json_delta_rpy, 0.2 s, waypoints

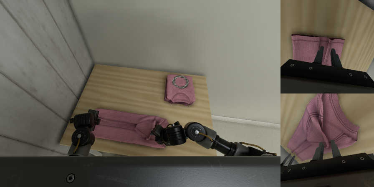R 317 -83 60, 23 34 -91, -53 -75 -41, 24. L 415 272 49, 38 7 -92, 91 -21 36, 24. Base. Head 0 58. Camera 118 -1 827, 53 0 -85, 0 -100 0

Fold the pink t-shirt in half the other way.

{"right": {"position": {"x": 2.1, "y": -3.6, "z": 15.6}, "rotation": {"roll": -0.7, "pitch": -0.2, "yaw": -0.5}}, "left": {"position": {"x": -0.4, "y": -4.6, "z": 15.4}, "rotation": {"roll": 0.9, "pitch": 2.6, "yaw": -4.3}}, "base": {"forward": 0.2, "left": 0.0, "turn_left": 0.0}}
